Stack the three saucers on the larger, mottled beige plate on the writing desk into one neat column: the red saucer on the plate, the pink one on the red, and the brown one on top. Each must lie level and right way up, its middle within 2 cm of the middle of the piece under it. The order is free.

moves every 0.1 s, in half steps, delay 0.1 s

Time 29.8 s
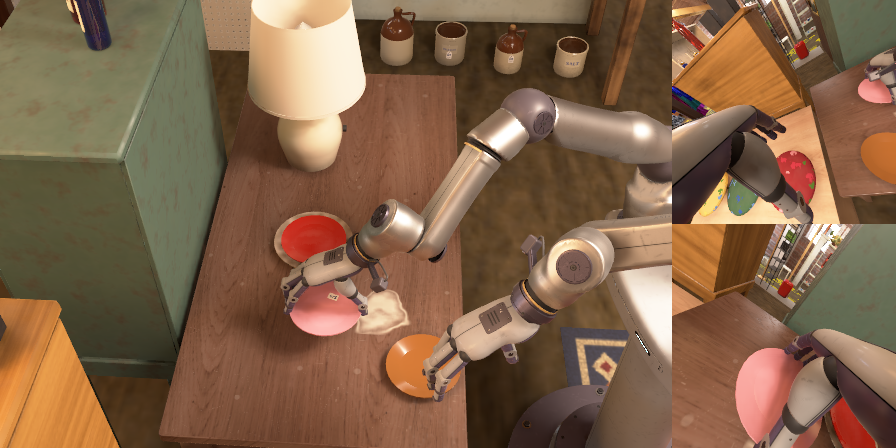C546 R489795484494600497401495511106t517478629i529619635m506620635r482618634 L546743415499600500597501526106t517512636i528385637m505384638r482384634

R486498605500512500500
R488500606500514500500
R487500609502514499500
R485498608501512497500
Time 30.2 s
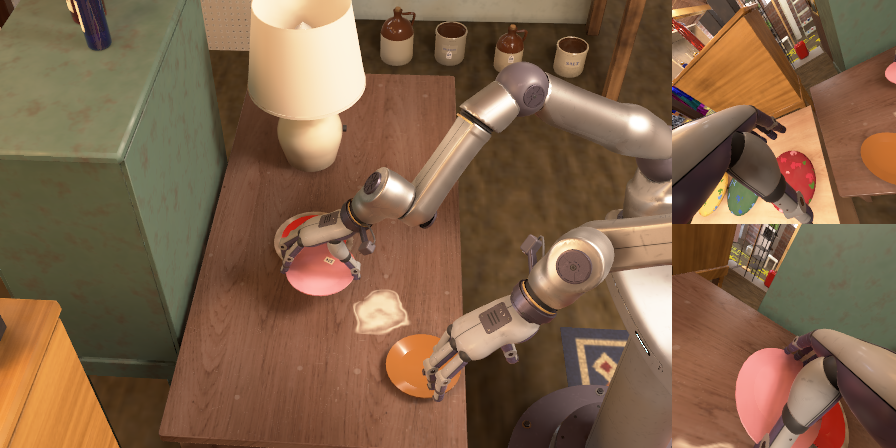C546 R486795507494600498402495520106t517478629i529619635m505620635r482618634 L546743415499600500597501526106t517512636i528385637m506384638r482384634

R487500607500512500500
R488506606500512500500
R488516595500510500500
R489526582500506500500
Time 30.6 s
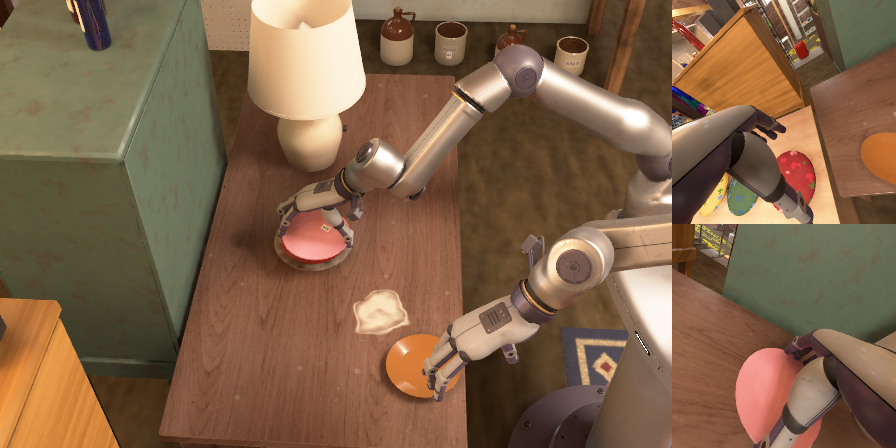C546 R483796528495600498404495528106t517478629i529619635m506620635r482618634 L546743415499600500597501526106t517512636i528385637m506384638r482384634

R494534551
R497534519
R499522503
hold
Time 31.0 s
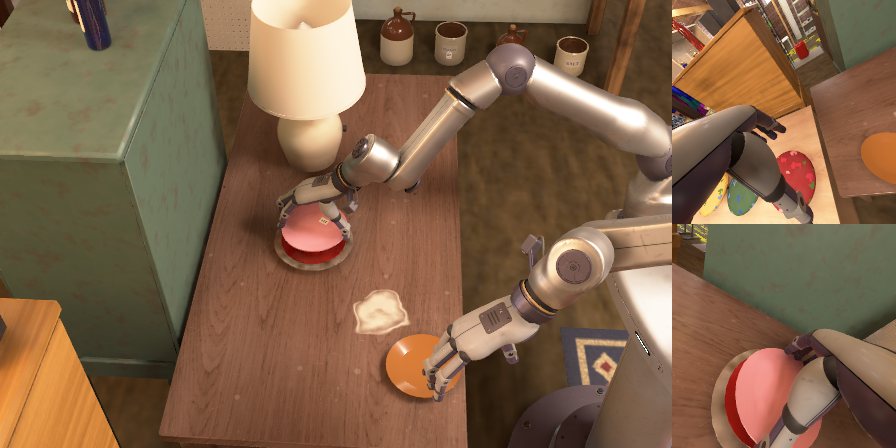C546 R481803539495600498405496530106t517478629i529619635m506620635r482618634 L546743415499600500597501526106t517512636i528385637m505384638r482384634

hold
hold
R499500498500502500500
R498504496
